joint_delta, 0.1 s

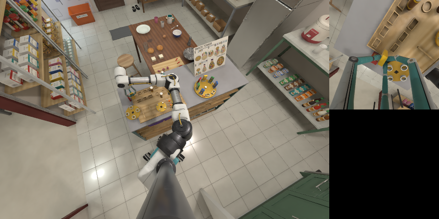R joints 74 46 -70 101 80 -100 -108, 604 -244 121, 0 0 -100, -94 34 0, 11, tips 0 -16 199, 7 8 197, -6 8 197. Torso joints 400. Base. Head -50 68. Camera 28 -52 1040, 24 -28 -93, -76 -65 0

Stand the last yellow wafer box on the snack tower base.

R548544516542559458566489t500511497i496493497m505492497 B500500500 E500500
